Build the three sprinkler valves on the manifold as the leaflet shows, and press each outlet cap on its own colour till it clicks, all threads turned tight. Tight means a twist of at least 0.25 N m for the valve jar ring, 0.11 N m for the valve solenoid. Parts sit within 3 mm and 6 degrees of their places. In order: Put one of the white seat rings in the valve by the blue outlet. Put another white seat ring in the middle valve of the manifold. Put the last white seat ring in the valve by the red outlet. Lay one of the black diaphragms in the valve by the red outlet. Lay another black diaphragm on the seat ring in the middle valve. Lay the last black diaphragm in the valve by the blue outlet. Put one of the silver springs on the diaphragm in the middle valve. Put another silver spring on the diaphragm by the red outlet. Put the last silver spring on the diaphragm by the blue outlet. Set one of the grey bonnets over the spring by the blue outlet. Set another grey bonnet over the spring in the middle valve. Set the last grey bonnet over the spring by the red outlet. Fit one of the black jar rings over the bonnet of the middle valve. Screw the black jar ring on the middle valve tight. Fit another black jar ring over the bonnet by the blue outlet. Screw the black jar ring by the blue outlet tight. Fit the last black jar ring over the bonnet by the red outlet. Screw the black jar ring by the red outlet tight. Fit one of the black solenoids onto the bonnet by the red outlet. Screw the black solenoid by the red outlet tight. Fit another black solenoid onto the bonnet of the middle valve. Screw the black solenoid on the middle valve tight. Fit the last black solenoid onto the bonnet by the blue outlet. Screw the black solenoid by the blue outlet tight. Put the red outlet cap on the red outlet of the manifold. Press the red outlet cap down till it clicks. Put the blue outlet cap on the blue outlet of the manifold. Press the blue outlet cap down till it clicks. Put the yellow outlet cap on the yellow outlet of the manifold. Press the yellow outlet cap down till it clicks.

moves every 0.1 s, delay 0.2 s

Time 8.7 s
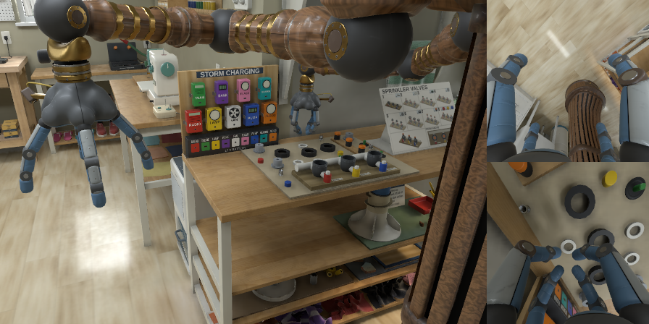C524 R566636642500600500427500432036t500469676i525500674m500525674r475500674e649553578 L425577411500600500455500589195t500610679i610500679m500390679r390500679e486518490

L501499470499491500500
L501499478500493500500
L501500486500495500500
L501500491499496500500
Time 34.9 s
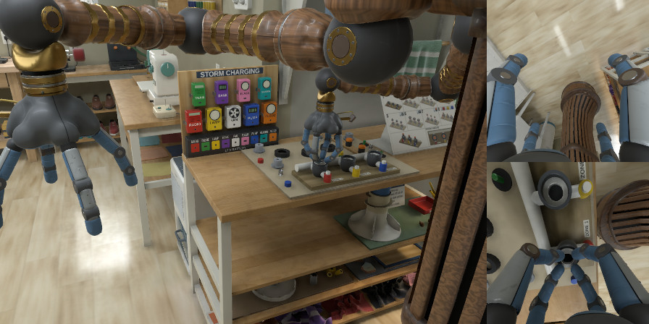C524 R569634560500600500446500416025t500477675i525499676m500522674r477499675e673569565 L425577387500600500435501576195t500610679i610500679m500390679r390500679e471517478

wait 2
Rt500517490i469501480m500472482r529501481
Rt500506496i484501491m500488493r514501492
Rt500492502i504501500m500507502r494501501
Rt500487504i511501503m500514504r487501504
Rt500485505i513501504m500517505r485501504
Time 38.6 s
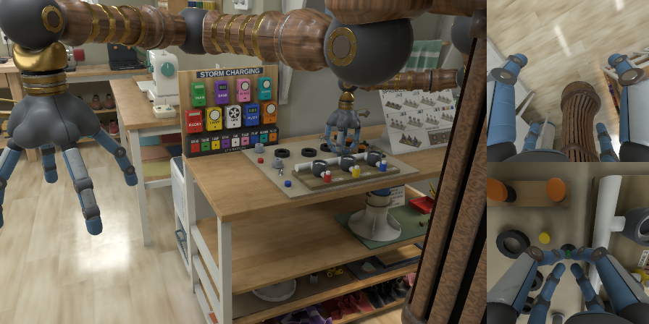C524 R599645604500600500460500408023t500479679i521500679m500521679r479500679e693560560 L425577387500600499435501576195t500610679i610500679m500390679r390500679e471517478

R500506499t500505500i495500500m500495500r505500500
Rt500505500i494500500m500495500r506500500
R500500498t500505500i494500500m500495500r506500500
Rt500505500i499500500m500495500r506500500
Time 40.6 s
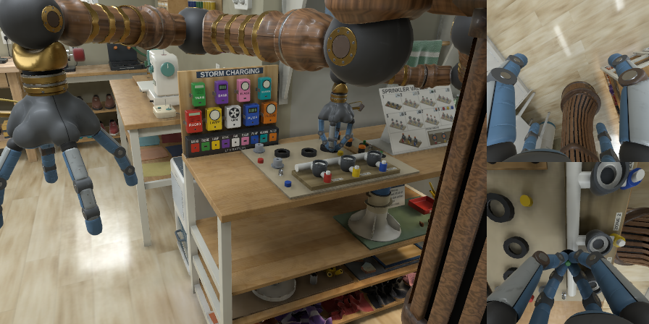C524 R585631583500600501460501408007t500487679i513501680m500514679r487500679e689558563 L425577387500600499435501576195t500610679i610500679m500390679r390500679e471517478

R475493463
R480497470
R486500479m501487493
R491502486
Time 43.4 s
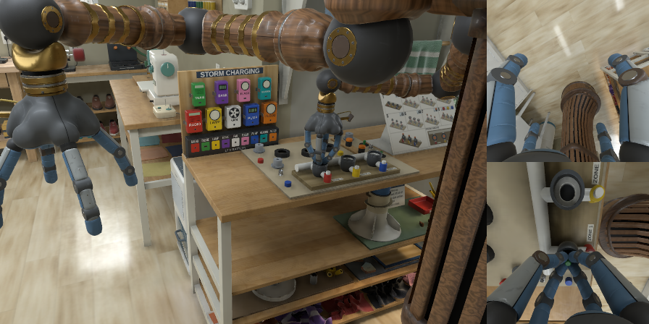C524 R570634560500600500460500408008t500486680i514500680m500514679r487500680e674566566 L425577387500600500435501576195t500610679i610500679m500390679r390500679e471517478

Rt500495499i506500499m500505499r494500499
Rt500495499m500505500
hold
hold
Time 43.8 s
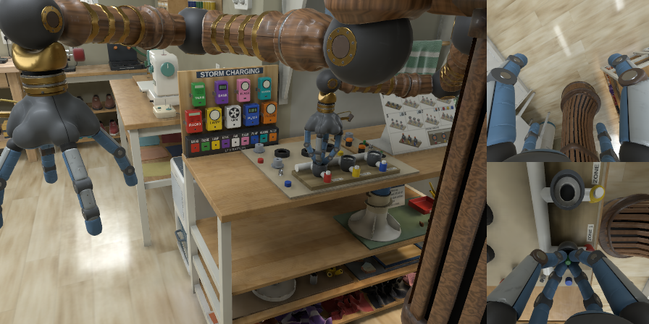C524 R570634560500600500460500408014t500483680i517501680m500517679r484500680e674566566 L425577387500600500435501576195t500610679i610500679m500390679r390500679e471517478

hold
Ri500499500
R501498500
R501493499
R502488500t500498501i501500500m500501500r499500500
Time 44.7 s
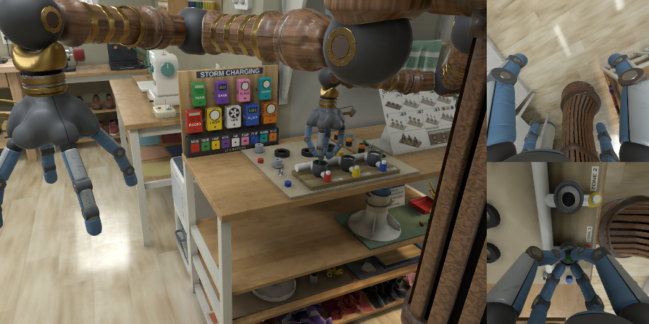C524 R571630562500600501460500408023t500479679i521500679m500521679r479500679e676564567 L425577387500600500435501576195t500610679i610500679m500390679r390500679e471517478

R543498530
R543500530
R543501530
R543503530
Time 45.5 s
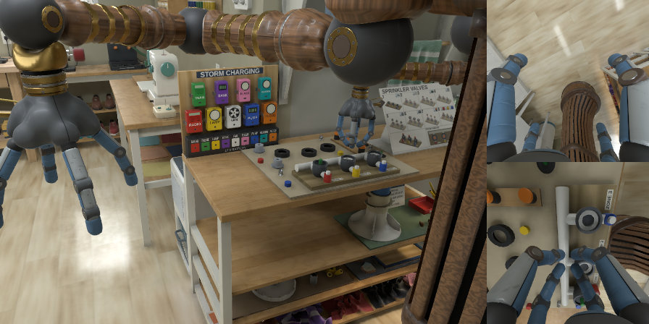C524 R608629588499600500460500408023t500479679i522500679m500522679r478500679e705554553 L425577387500600500435501576195t500610679i610500679m500390679r390500679e471517478

R542507529
R541508529
R541509529
R540511527
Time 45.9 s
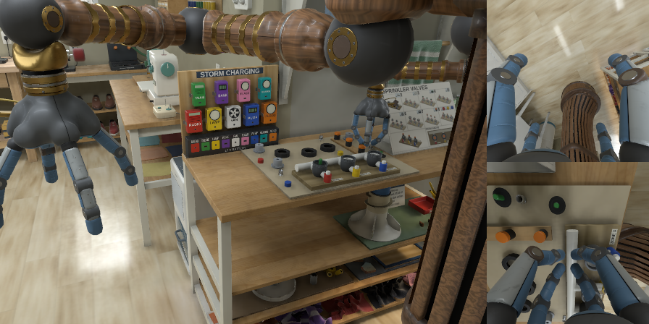C524 R627632602499600500460500408023t500479679i522500679m500522679r478500679e714551546 L425577387500600500435501576195t500610679i610500679m500390679r390500679e471517478

R533512522
R525512517
R516510511
R509508505e498500502
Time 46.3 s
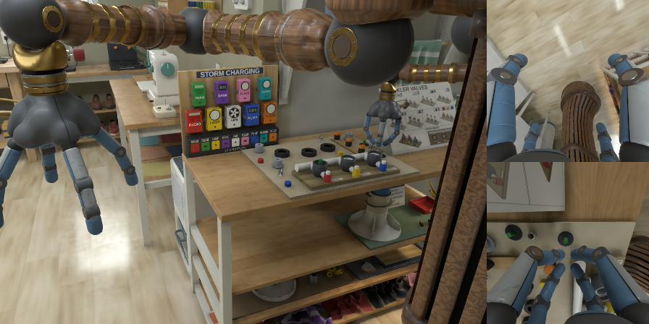C524 R643638614499600500460499408023t500479679i522500679m500522679r478500679e718550542 L425576387500600500435501576195t500610679i610500679m500390679r390500679e471517478

R504506501
R501503500
hold
R500499498
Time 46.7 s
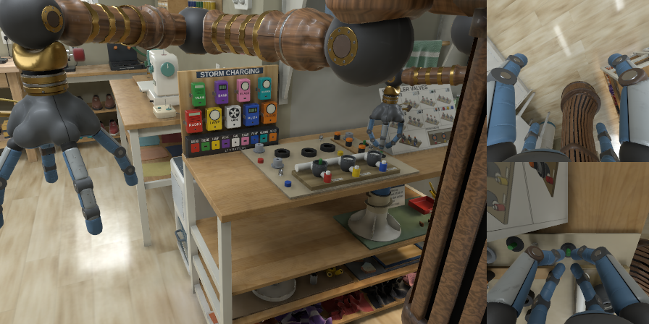C524 R647642617500600500460500408023t500479679i522500679m500522679r478500679e718551542 L425577387500600499435501576195t500610679i610500679m500390679r390500679e471517478

hold
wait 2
R500499499
R500500499
R499505499
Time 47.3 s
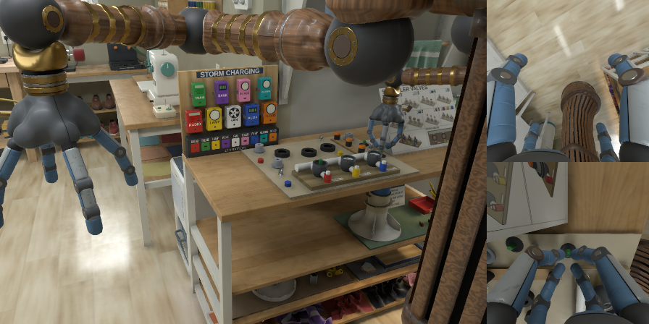C524 R647642617500600500460500408023t500479679i522500679m500522679r478500679e718551542 L425577387500600499435501576195t500610679i610500679m500390679r390500679e471517478

R499510498
R499514498
R500516499t500503500i496500500m500497500r503500500
R500512499t500505500i494500500m500495500r505500500
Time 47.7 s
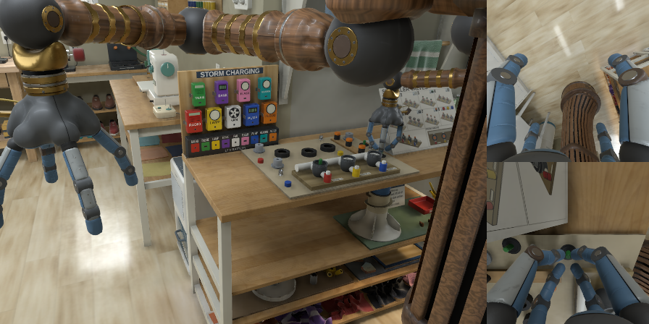C524 R647645617500600500460500408023t500479679i522500679m500522679r478500679e717553542 L425577387500600499435501576195t500610679i610500679m500390679r390500679e471517478

R500506499t500505500m500494500r505500500
Rt500505500i494500500m500494500r506500500
Rt500505500i494500500m500494500r506500500
R500499498t500505500i496500500m500494500r506500500
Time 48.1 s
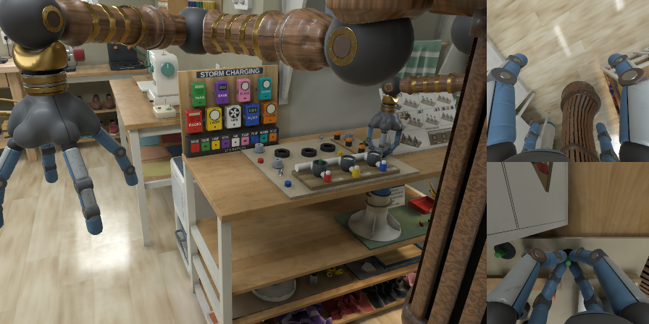C524 R647650617500600500460500408014t500484679i517500679m500517679r483500679e716556542 L425577387500600499435501576195t500610679i610500679m500390679r390500679e471517478

Rt500500499i499500499m500498499r506500499
Rt500504497i493500496m500494496r505500496
Rt500507496i488500494m500490494r509500494
R500499499
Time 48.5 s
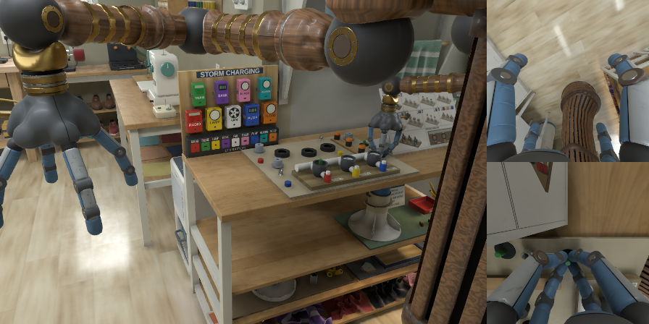C524 R647650617500600500460500408009t500485680i515500680m500514680r487500680e716556541 L425577387500600500435501576195t500610679i610500679m500390679r390500679e471517478

R500496499
R500492499i489500494r510500494
R499486498
R498480497
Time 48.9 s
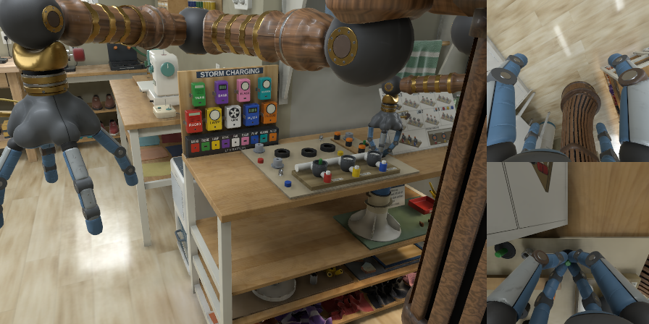C524 R647649617500600500460500408007t500486679i513500680m499513679r486500679e716556541 L425577387500600499435501576195t500610679i610500679m500390679r390500679e471517478

R494474493
R488471488
R479472481t500507496m501489494e500488506
R472475474t500508496i488500493r511500494
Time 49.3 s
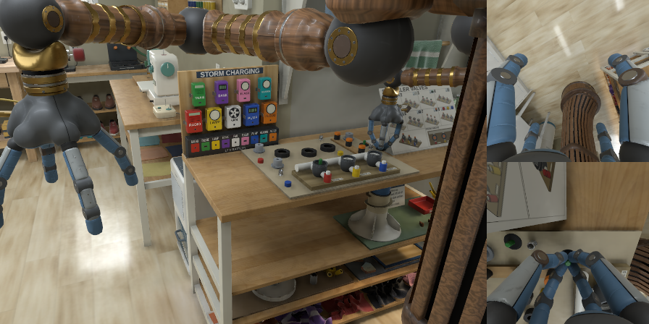C524 R645640615500600501460501408007t500486679i513500680m499513679r487500679e718552541 L425577387500600499435501576195t500610679i610500679m500390679r390500679e471517478

R468479470t500508495i486500492m501487493r513500493
R466485468
R465489468
R465492467
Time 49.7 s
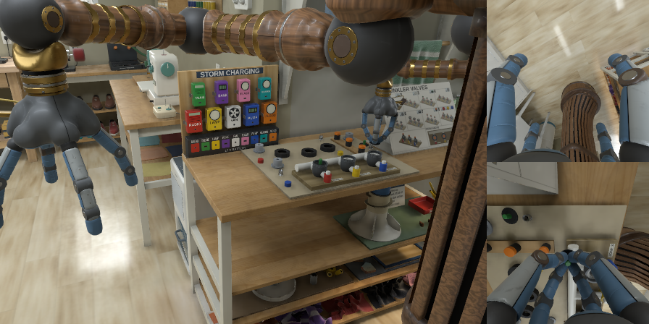C524 R632630603500600501460501408007t500487679i513500680m499513679r487500679e718549543 L425577387500600499435501576195t500610679i610500679m500390679r390500679e471517478

R465494467
R465496467e483506515
R464497467
R466498467
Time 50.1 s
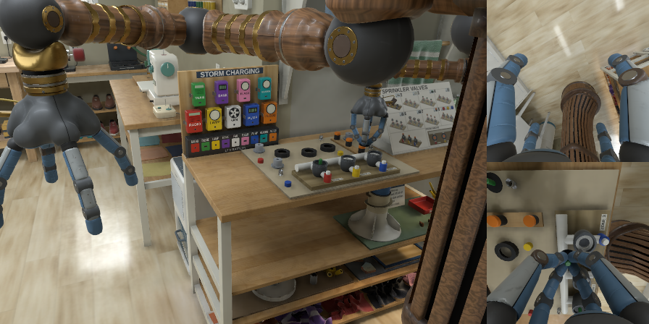C524 R617627589500600501460501408007t500487679i513500680m499513679r487500679e713551547 L425577387500600499435501576195t500610679i610500679m500390679r390500679e471517478

R471499471
R477500478
R483500484
R489499489
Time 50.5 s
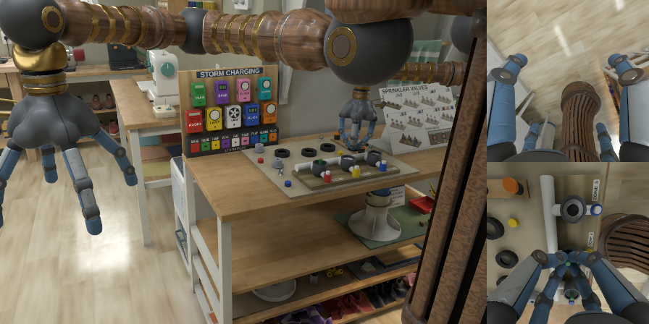C524 R603627576500600501460501408007t500487679i513500680m499513679r487500679e706555552 L425577387500600499435501576195t500610679i610500679m500390679r390500679e471517478

R494499493
R498499496
hold
R500499499
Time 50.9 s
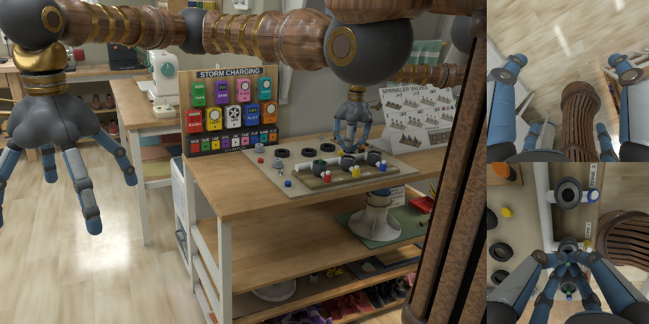C524 R598627572500600501460501408007t500487679i513500680m499513679r487500679e701557555 L425577387500600499435501576195t500610679i610500679m500390679r390500679e471517478

hold
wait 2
R501504499
R502508500
R501510500
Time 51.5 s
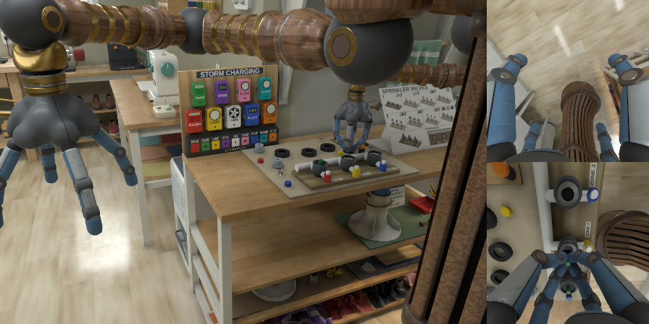C524 R598627572500600500460500408007t500487679i513500680m499513679r487500679e701557555 L425577387500600500435501576195t500610679i610500679m500390679r390500679e471517478

R500511499
R500509498
R500506498
R500504499i486499492m502487493
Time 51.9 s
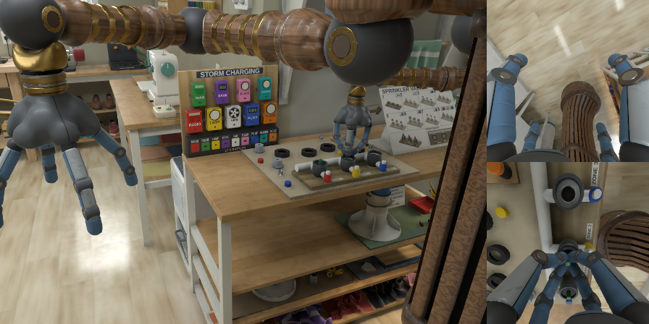C524 R598631572500600500460500408007t500487679i513500680m499513679r487500679e701559554 L425577387500600500435501576195t500610679i610500679m500390679r390500679e471517478

R500503499
hold
hold
hold
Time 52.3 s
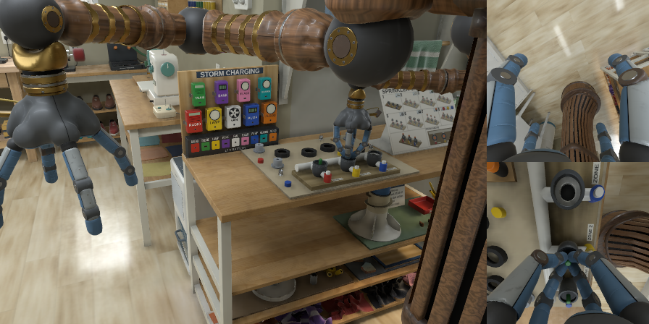C524 R598634572500600500460500408007t500487679i513499680m500513679r487500679e701560553 L425577387500600500435501576195t500610679i610500679m500390679r390500679e471517478

Rt500504498i493500496m501494497r506500497
Rt500499500i499500500m500499500r501500500
Ri501500500m500501500r499500500
Rt500499500i501500500m500502500r498500500
Rt500498499i502500499m500502499r498500499
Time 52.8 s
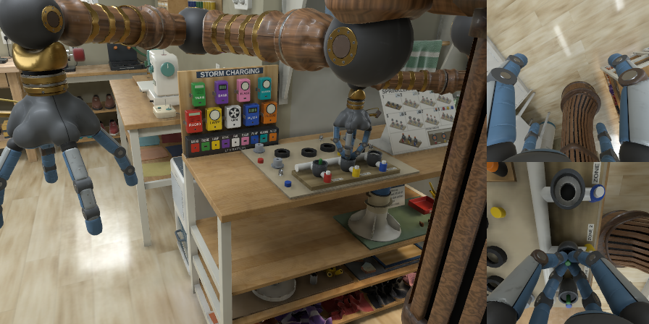C524 R598634572500600500460500408008t500486679i514499680m500514680r486500679e701560553 L425577387500600499435501576195t500610679i610500679m500390679r390500679e471517478

Rt500497499i503500499m500503499r497500499
Rt500495500i507500499m500506500r495500500
R501499499i505500499m500505500
hold
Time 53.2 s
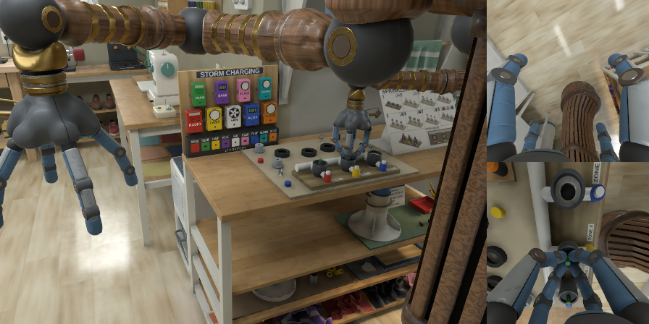C524 R598634572500600500460500408013t500483678i516499679m500516679r484500679e701560553 L425577387500600499435501576195t500610679i610500679m500390679r390500679e471517478

hold
R500499499
Ri500501501
R500495499
R500490499
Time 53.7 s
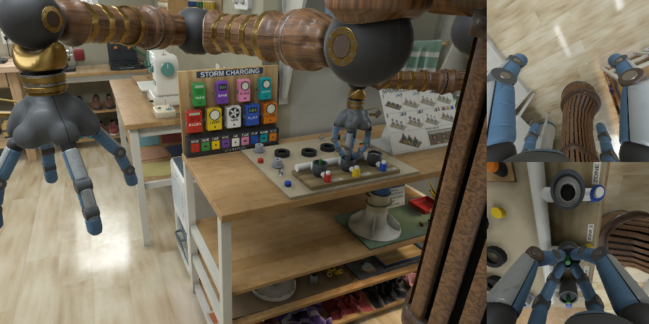C524 R598634572500600500460500408021t500480678i521499678m500521679r480500679e701560553 L425577387500600500435501576195t500610679i610500679m500390679r390500679e471517478

R503487504500503500500t500501500i497500499m500498499r503500499
R507485512501509500500t500505498i491500496m500492496r509500496
R513488524502515501500t500502499i496500498m500496498r504500498
R520496537503520501500t500500501i501500501m500501501r498500501
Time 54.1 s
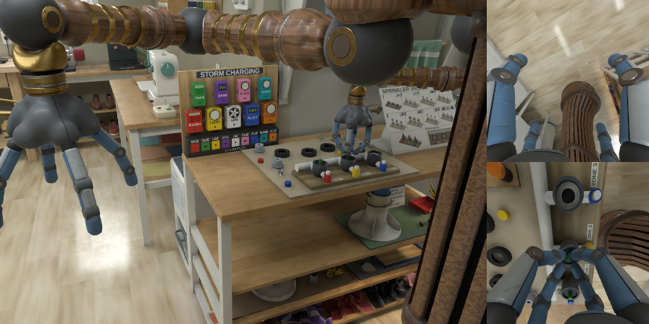C524 R599630574500600501457501410020t500480679i520500679m500520679r481500679e702559554 L425577387500600499435501576195t500610679i610500679m500390679r390500679e471517478

R524502544503523500500
R524505545504524500500t500499501
R524506545504524500500
R524506545504523499500
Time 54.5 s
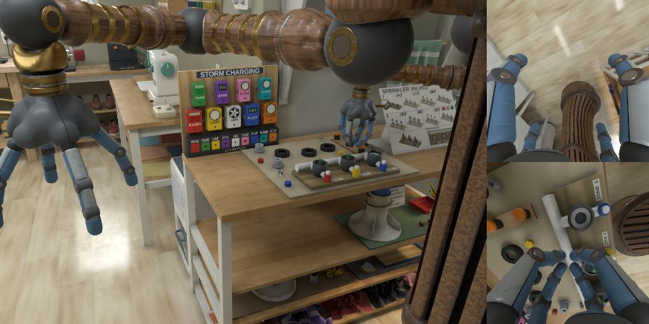C524 R608629591500600504431503428018t500481679i519500679m500519678r482500679e705559551 L425577387500600500435501576195t500610679i610500679m500390679r390500679e471517478

R524507544505523499500
R523508544505524499500e493502505
R524508545504524498500
R524507545504523497500
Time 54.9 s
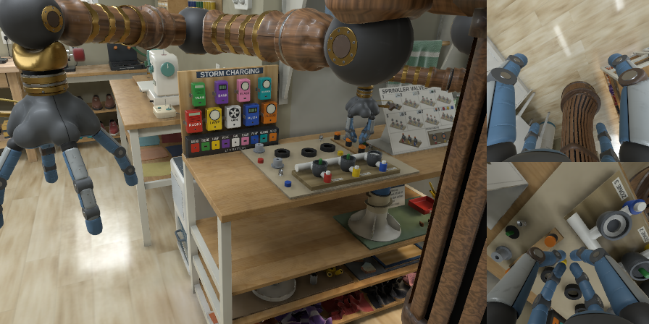C524 R619632612503600509410507458018t500481679i519500679m500519679r481500679e705561549 L425577387500600500435501576195t500610679i610500679m500390679r390500679e471517478

R523507545504523497500
R523506545504524497500
R520505540504524497500
R517503533504523497500e480498516
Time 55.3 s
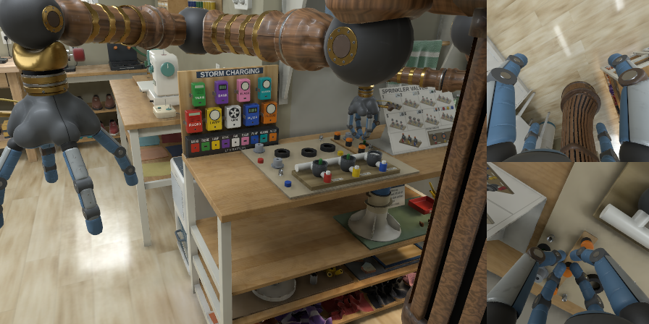C524 R628636630509599511401511489018t500481679i519500679m500519679r481500679e700562553 L425577387500600499435501576195t500610679i610500679m500390679r390500679e471517478

R512501525504521497500e482496515
R508499517503519497500
R505498510502515497500
R502499505502509498500
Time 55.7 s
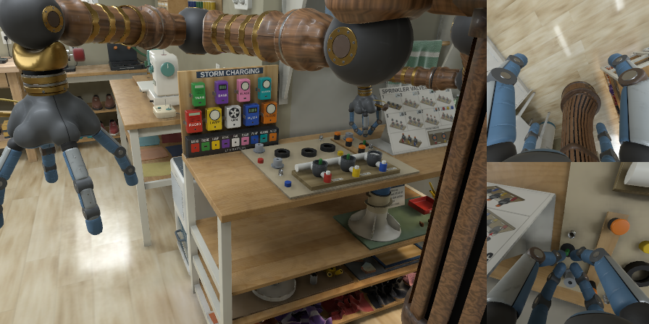C524 R637638647518598509405514528018t500481679i519500679m500519679r481500679e692561559 L425577387500600499435501576195t500610679i610500679m500390679r390500679e471517478

R501499502501505499500
hold
hold
hold
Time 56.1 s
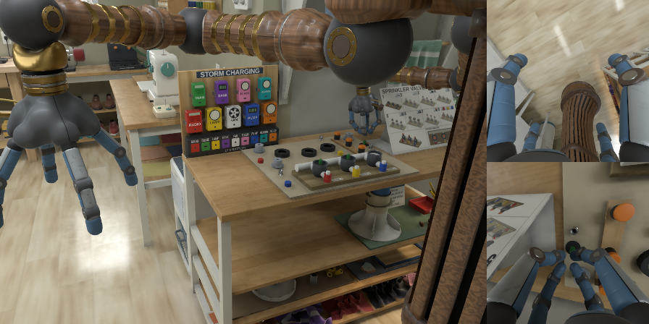C524 R638638650521597508410516540018t500481679i519500679m500519679r481500679e688561562 L425577387500600499435501576195t500610679i610500679m500390679r390500679e471517478

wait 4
R499498498
hold
R500498499
hold
hold
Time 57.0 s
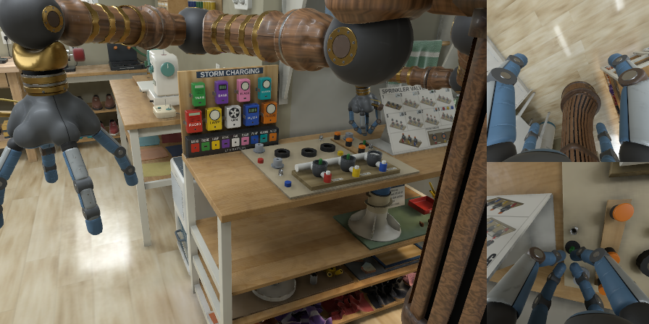C524 R638638649521597508410516540018t500481679i519500679m500519679r481500679e688561562 L425577387500600499435501576195t500610679i610500679m500390679r390500679e471517478

R501504497
R502510497
R501514498
R500516498
R500517498
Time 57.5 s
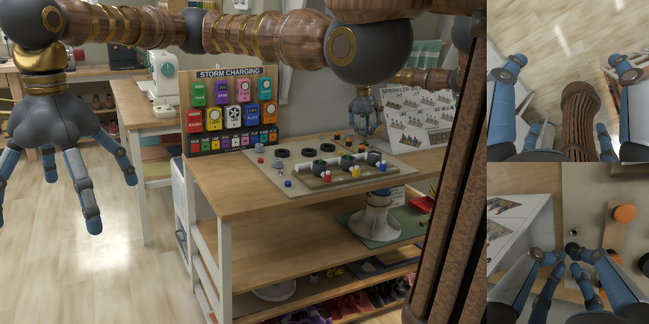C524 R639640649521597508410516540018t500481679i519500679m500519679r481500679e688562561 L425577387500600499435501576195t500610679i610500679m500390679r390500679e471517478

R500516499t500503500i497500500m500498500r503500500
R500511499t500505500i495500500m500495500r505500500
R499506498t500505500i494500500r505500500
R500502498t500506500i494500500m500495500r506500500
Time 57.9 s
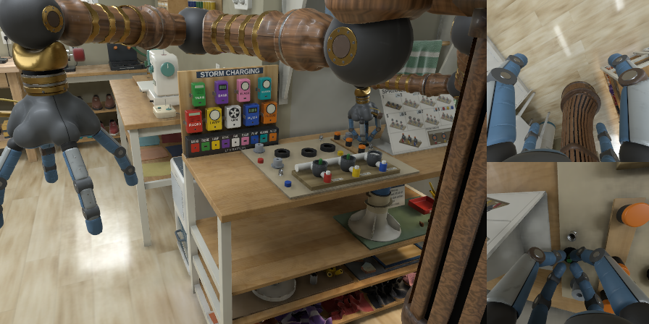C524 R639647649521597508410516540018t500481679i519500679m500519679r481500679e686566560 L425577387500600499435501576195t500610679i610500679m500390679r390500679e471517478

Rt500502500i499500500m500495500r503500500
Rt500503498i497500498m501496498r505500497
Rt500506496i492500495m501492495r510500494
Rt500509494i487500492m500489492r513500491
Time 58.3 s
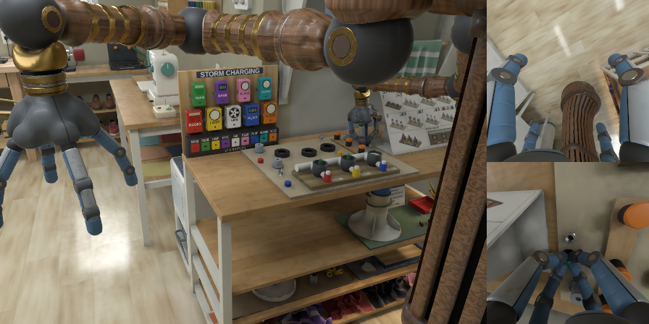C524 R638650649521597508410516540009t500486680i514500680m500515680r485500681e686567560 L425577387500600500435501576195t500610679i610500679m500390679r390500679e471517478

Rr513500492
Ri489500494m500490494
R501495499r512500493
R500491498
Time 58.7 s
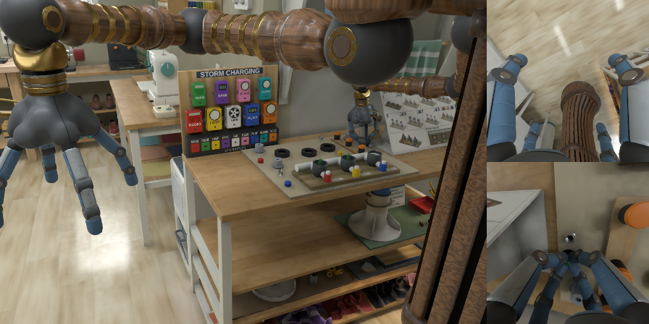C524 R638650649521597508410516540007t500487679i513500678m500513678r486500679e686567560 L425577387500600499435501576195t500610679i610500679m500390679r390500679e471517478

R499486493e504494501
R498483487e508494498
R497481478500500501500e512498494
R495481468e516502489
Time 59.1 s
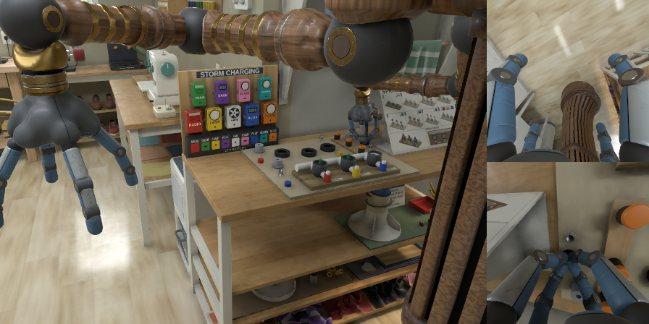C524 R638647648521597508410516540007t500487678i513500678m500514678r486500678e687566560 L425577387500600499435501576195t500610679i610500679m500390679r390500679e471517478

R493480459e517504486
R491479453499500501500e517505484
R491479450
R491481450499500501500e517496488
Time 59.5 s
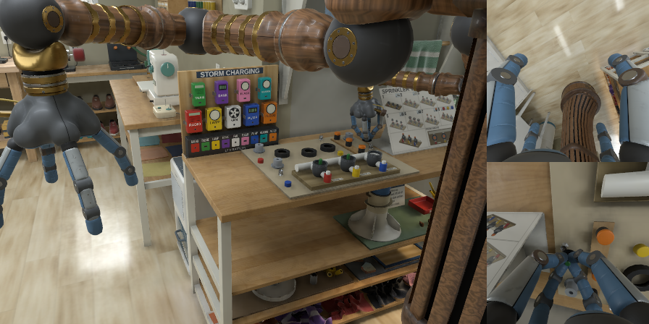C524 R636639635520598509410515540007t500487678i513500678m500514678r486500678e696566554 L425577387500600499435501576195t500610679i610500679m500390679r390500679e471517478

R491483450498500501500e521477496
R491484449498500501500e522463502
R491486448498500501500e519465502
R491489449e516469502
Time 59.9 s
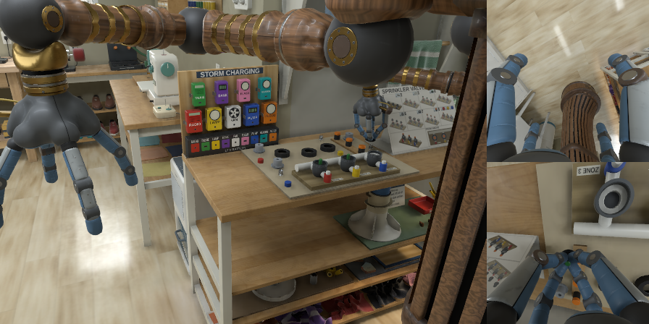C524 R632631613519598509409514540007t500487678i513500678m500514678r486500678e706563548 L425577387500600499435501576195t500610679i610500679m500390679r390500679e471517478

R493494455498500501500e510481500
R494497464498500502500t500507496i488500493e505485501
R495499475e503482505
R497501483498501501500e501489504
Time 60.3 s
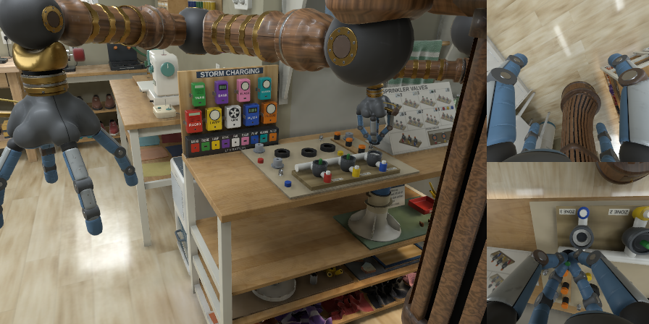C524 R629626592517598508409513540007t500487678i513500678m500514678r487500678e713550547 L425577387500600499435501576195t500610679i610500679m500390679r390500679e471517478

R498501490
R499500494
hold
hold
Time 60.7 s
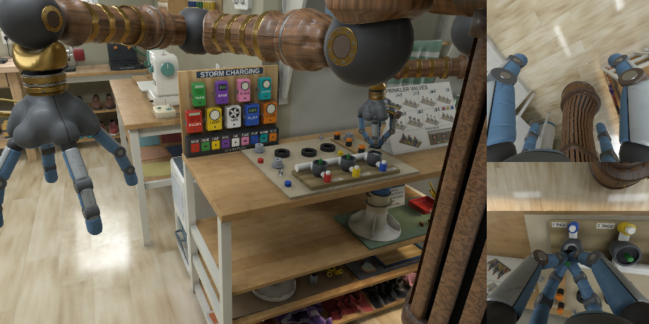C524 R627627584516598507409512540007t500487678i513500678m500514678r486500678e715546548 L425577387500600499435501576195t500610679i610500679m500390679r390500679e471517478

hold
hold
hold
R500506498
R501512498
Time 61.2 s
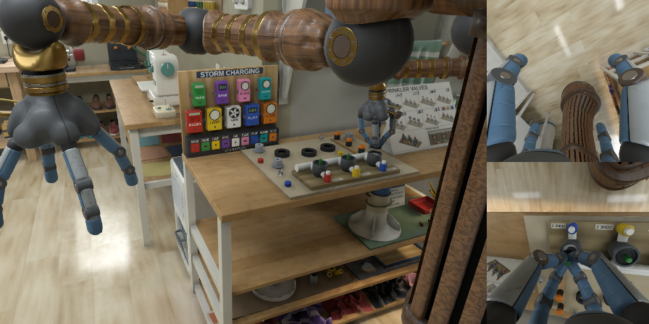C524 R627627583516599506409512540007t500487678i513500678m500514678r486500678e715546547 L425577387500600499435501576195t500610679i610500679m500390679r390500679e471517478

R501512499
R500510499
R500507498
R500504499
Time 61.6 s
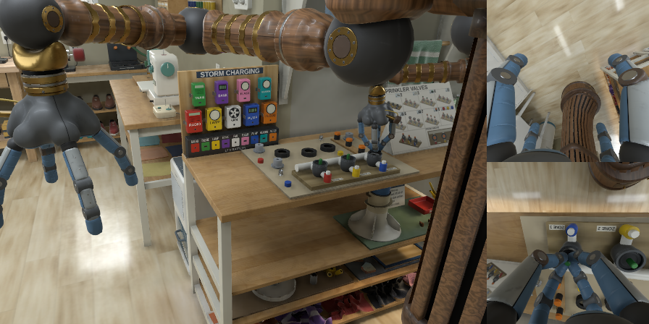C524 R627632583516599506409512540007t500487678i513500678m500514678r486500678e715548547 L425577387500600499435501576195t500610679i610500679m500390679r390500679e471517478

R500501499
hold
hold
hold
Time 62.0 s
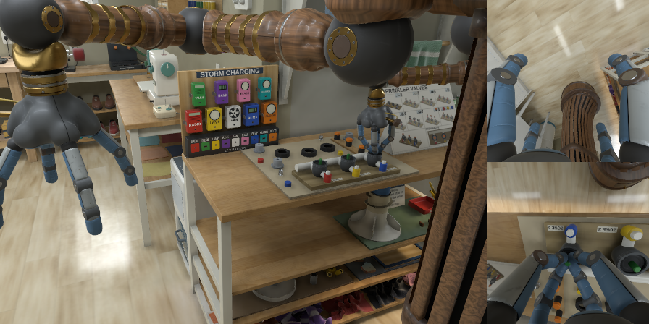C524 R627634583516599506409512540007t500487678i513500678m500514678r486500678e714549547 L425577387500600499435501576195t500610679i610500679m500390679r390500679e471517478

Rt500503498i494500497m500494497r506499497
Rt500500499i499500500m500499500r501500500
Rt500499500i501500500m500501500r499500500
Rt500499500i502500500m500502500r498500500
Rt500498500i502500499m500502499r498500499
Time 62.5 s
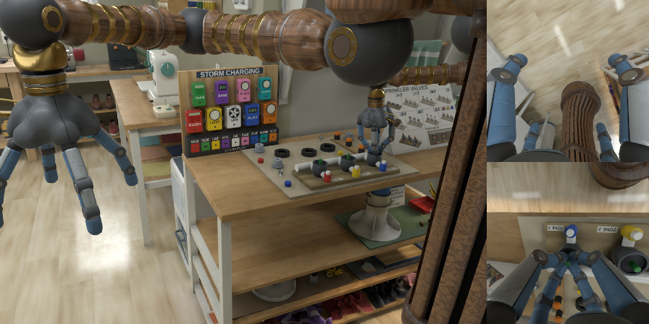C524 R627634583516599506409512540008t500486678i513500679m500514678r486500679e714549546 L425577387500600499435501576195t500610679i610500679m500390679r390500679e471517478

Rt500497500i503500500m500503500r497500500
Rt500495500i505500500m500505500r496500500
Rm500503500
Rm500502500
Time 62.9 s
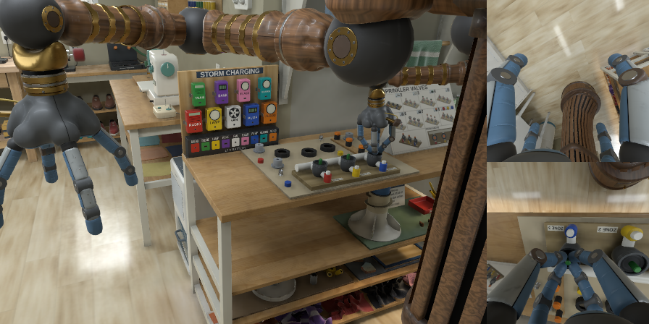C524 R627634583516599506409512540013t500484678i516500678m500517678r483500678e714549546 L425577387500600499435501576195t500610679i610500679m500390679r390500679e471517478

hold
Rr499500500
R500498499
R500495499
R500490498
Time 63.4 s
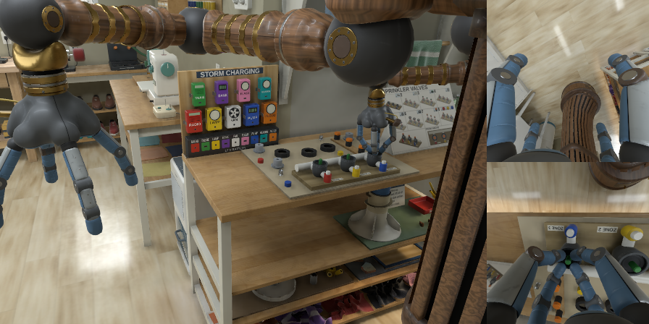C524 R627634583516599506409512540020t500480678i520500679m500520678r480500679e714549546 L425577387500600499435501576195t500610679i610500679m500390679r390500679e471517478

R497488505t500496500i504500500m500504500r496500500
R493490516500501501500
R487495529499502502500
R483500541499503502500e476500523
